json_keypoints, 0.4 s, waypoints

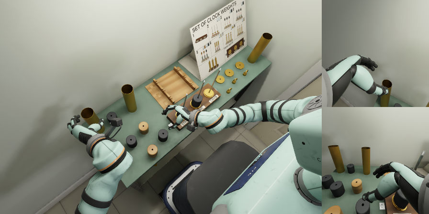R 391 3 149, 27 62 -74, 94 -35 4, 56, tips 13 5 105, 20 74 106, 5 74 106. L 499 248 321, 63 -42 -65, -65 -75 -14, 59, tips 13 -4 105, 20 -75 105, 5 -75 106. Base. Camera 186 234 866, 34 -31 -89, -65 -76 2
{"right": {"points": [358.6, -71.2, 237.7, 355.0, 16.5, 147.4, 426.2, -10.2, 150.7], "thumb": [12.8, 5.3, 105.0], "index": [19.7, 73.9, 105.7], "middle": [5.5, 73.9, 105.6]}, "left": {"points": [423.5, 299.0, 399.5, 473.7, 218.8, 315.8, 524.5, 277.7, 326.8], "thumb": [12.6, -3.8, 104.7], "index": [20.2, -74.7, 105.4], "middle": [5.3, -75.2, 105.7]}, "base": [0.0, 0.0, 0.000]}

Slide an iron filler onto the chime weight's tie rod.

{"right": {"points": [360.9, -75.5, 175.3, 336.9, 14.6, 90.3, 414.1, 0.9, 90.1], "thumb": [12.8, 3.5, 104.9], "index": [19.1, 74.3, 105.6], "middle": [5.5, 74.7, 105.9]}, "left": {"points": [402.8, 390.2, 401.4, 454.9, 304.8, 324.4, 500.7, 368.5, 324.7], "thumb": [12.6, -3.9, 104.7], "index": [20.2, -75.6, 105.3], "middle": [4.8, -75.7, 105.8]}, "base": [0.0, 0.1, 0.000]}
